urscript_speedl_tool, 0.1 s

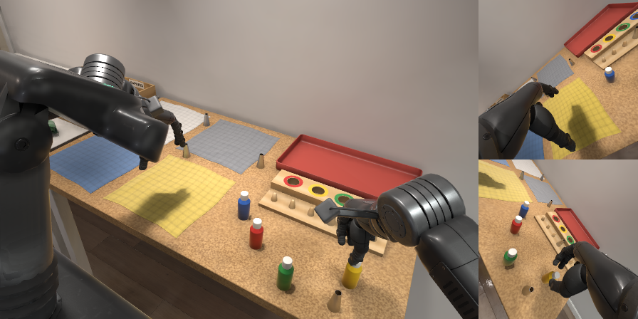R 211 457 400, 1 100 1, 4 -1 100, 28, tips 15 25 124, 24 68 125, 6 68 125, -10 40 66, -22 40 59. L -161 412 627, 0 100 0, -54 0 -84, 96, tips 15 12 123, 23 -106 124, 6 -106 125, -10 -40 66, -21 -39 59. Base. Camera 1380, 2 56 83, 100 -3 0

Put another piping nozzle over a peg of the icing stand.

speedl(in_tool([0.041, -0.099, 0.093, 0.03, 0.00, -0.05]), a=5) # right
rq_move(180) # right
set_thumb([0.000, 0.000, 0.000]) # right
set_index([0.000, 0.000, 0.000]) # right
set_middle([0.000, 0.000, 0.000]) # right
set_ring([0.000, 0.000, 0.000]) # right
set_little([0.000, 0.000, 0.000]) # right
speedl(in_tool([0.000, 0.000, 0.000, 0.00, 0.00, 0.00]), a=5) # left
rq_move(0) # left
set_thumb([0.000, 0.000, 0.000]) # left
set_index([0.000, 0.000, 0.000]) # left
set_middle([0.000, 0.000, 0.000]) # left
set_ring([0.000, 0.000, 0.000]) # left
set_little([0.000, 0.000, 0.000]) # left
set_base([0.000, 0.000, 0.00])
